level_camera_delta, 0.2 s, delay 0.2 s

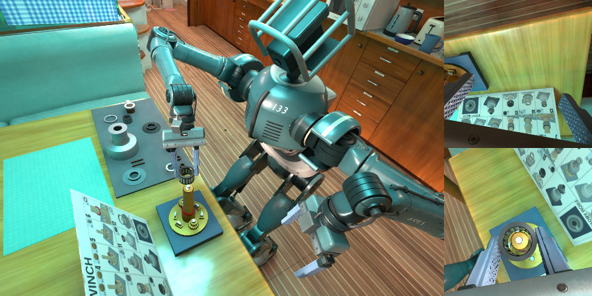R -55 517 446, 13 82 -56, -97 -1 -23, 44. L 209 520 249, -34 94 -1, 6 1 -100, 110. Base. Camera 772, 6 68 73, 100 -9 0

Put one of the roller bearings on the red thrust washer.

R504518494500500500490 L500500500500500500500 B500500500
